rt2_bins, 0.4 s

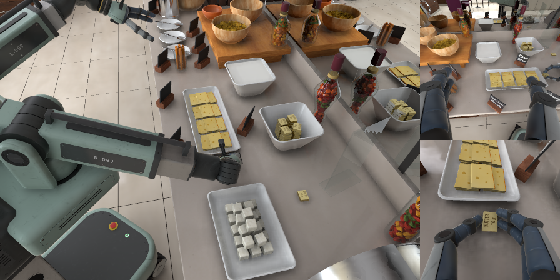R 446 -472 20, 62 37 -69, 66 -72 21, 24, tips 0 -21 145, 12 19 147, -12 20 147. L 608 -44 332, 57 -64 -52, -77 -64 -5, 126, tips 0 75 145, 12 -74 147, -12 -74 147. Camera -137 -783 818, 58 37 -72, 54 -84 0

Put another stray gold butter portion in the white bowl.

0 128 129 127 128 128 128 249 128 136 126 128 120 126 128 119 126 128 128 128 128 128 128 0 128 128 128 128 128 128 128 128 128
